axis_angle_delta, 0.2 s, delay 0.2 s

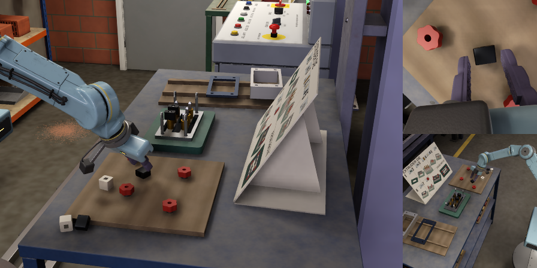R 690 -148 50, 25 45 -86, 87 -50 0, 35. Base. Camera 1021 -1163 615, -16 89 -43, 98 17 0

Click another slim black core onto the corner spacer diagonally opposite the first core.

position: 0.2 -0.3 -2.1; rotation: 0.86 -0.50 -0.06 9.0
base: 0.0 0.0 0.0
